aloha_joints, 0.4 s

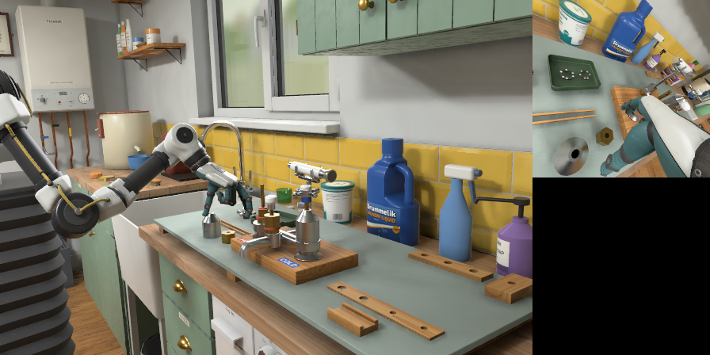R joints 17 23 104 -4 -95 45, 476 -418 120, 1 0 -100, 67 -74 0, 96, tips 16 -11 123, 23 104 125, 6 104 126, -10 40 66, -21 39 59. Torso joints 455. Base. Camera -172 -1388 416, 62 76 -18, 77 -64 -4
[0.289, 0.401, 1.820, -0.067, -1.652, 0.787, 1.00, 0.016, -0.011, 0.123, 0.023, 0.104, 0.125, 0.006, 0.104, 0.126, -0.010, 0.040, 0.066, -0.021, 0.039, 0.059, 0.455, 0.000, 0.000, 0.000]

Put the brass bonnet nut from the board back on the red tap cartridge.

[0.275, 0.408, 1.812, -0.047, -1.621, 0.763, 0.77, 0.015, 0.005, 0.125, 0.024, 0.092, 0.126, 0.006, 0.093, 0.125, -0.010, 0.040, 0.065, -0.021, 0.039, 0.059, 0.455, 0.000, 0.000, 0.000]
